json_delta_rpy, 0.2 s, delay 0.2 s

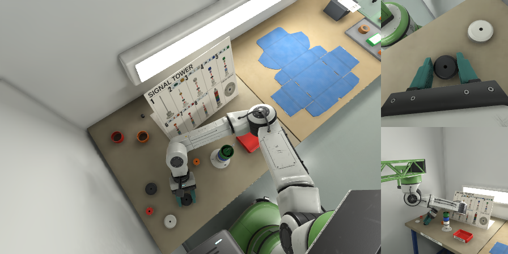R 581 153 20, -61 36 -71, 51 86 0, 49. Base. Camera 602 138 860, 22 -25 -94, -70 -72 2

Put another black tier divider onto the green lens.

{"arm": {"position": {"x": 0.7, "y": -3.1, "z": 24.0}, "rotation": {"roll": 0.0, "pitch": 0.0, "yaw": -1.9}, "grip": 0.47}}
